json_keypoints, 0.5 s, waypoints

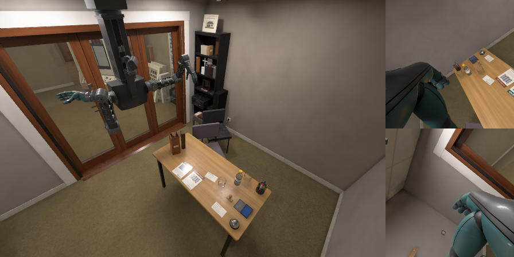R 362 -542 1025, 9 -100 -3, -100 -9 0, 96, tips 15 -22 118, 21 116 118, 4 117 120, -12 117 116. L 375 514 884, 0 0 -100, -100 0 0, 96, tips 15 12 123, 21 -106 124, 4 -106 125, -13 -107 122. Base. Camera 1522 -529 1465, -57 54 -62, 68 73 1
{"right": {"points": [351.9, -422.6, 1028.5, 420.1, -537.1, 1025.6, 304.6, -547.2, 1025.0], "thumb": [15.3, -21.8, 117.6], "index": [21.1, 115.6, 117.9], "middle": [4.1, 116.6, 119.6], "ring": [-12.5, 117.2, 115.7]}, "left": {"points": [374.9, 514.4, 1003.7, 316.9, 514.5, 883.7, 432.9, 514.4, 883.7], "thumb": [15.0, 12.0, 123.1], "index": [21.1, -105.6, 124.2], "middle": [4.0, -106.2, 125.3], "ring": [-12.6, -106.9, 121.5]}, "base": [0.0, 0.0, 0.000]}

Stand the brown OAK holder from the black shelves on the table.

{"right": {"points": [351.9, -422.3, 1028.9, 420.1, -536.8, 1025.9, 304.6, -546.8, 1025.4], "thumb": [15.3, -22.0, 117.5], "index": [21.1, 115.0, 118.0], "middle": [4.1, 116.6, 120.1]}, "base": [-0.1, 9.0, 0.033]}
